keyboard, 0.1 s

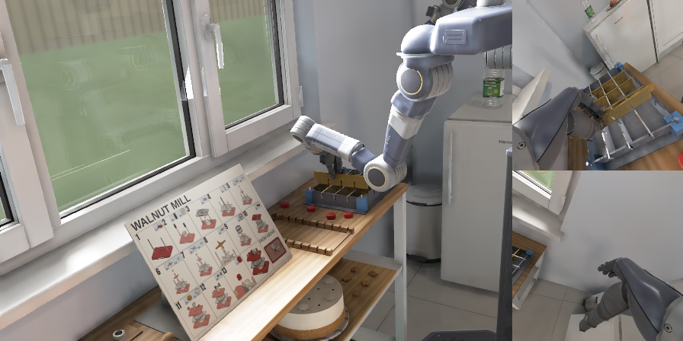R 580 284 1880, 0 100 0, -65 0 76, 96, tips 15 -12 123, 21 106 124, 4 106 125, -13 107 122, -28 104 102. L 205 607 1619, 10 99 5, -58 10 -81, 0, tips 16 -40 124, 24 -54 125, 6 -53 126, -10 -43 56, -22 -42 51. Base. Camera 706, -3 33 94, 99 10 0

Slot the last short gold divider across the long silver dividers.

L> f1 k1
